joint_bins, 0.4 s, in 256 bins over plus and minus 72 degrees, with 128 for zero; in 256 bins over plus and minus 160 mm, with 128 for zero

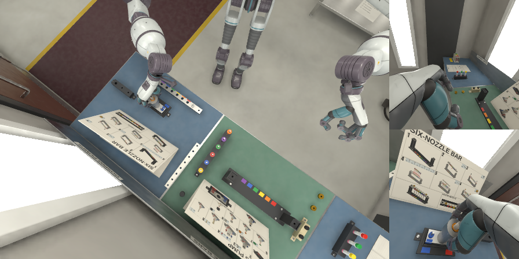R joints 53 53 -39 108 29 -93 74, 705 -390 981, 0 3 -100, 76 -64 -2, 43, tips 18 23 153, 34 88 155, 8 86 155. L joints 85 69 -62 119 37 -87 128, 732 404 1217, 60 -22 -77, -35 -94 0, 25, tips 24 -27 133, 25 -89 136, 9 -55 93. Torso joints 530. Base. Camera 990 -74 2014, -18 -6 -98, -25 97 -1

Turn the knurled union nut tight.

130 123 128 125 124 115 142 93 124 114 130 130 136 130 128 134 130 128 128 128 128 128 128 128 52 128 128 128 128 128 128 128 128 128 128 128 128 128
